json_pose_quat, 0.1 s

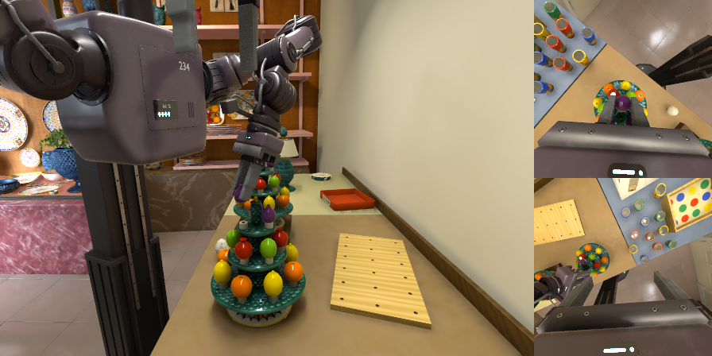R 393 -205 1352, 0 0 -100, 0 -100 0, 110. L 308 -31 1132, -23 -34 -91, -82 57 0, 26. Base. Camera 562 -474 1290, -39 89 -25, 92 40 -2
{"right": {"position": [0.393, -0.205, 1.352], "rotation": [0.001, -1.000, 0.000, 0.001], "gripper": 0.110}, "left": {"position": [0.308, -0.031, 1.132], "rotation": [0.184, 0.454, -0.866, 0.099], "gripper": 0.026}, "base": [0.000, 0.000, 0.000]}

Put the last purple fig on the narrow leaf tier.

{"right": {"position": [0.393, -0.206, 1.352]}, "left": {"position": [0.308, -0.031, 1.114], "rotation": [0.185, 0.455, -0.866, 0.098], "gripper": 0.000}}
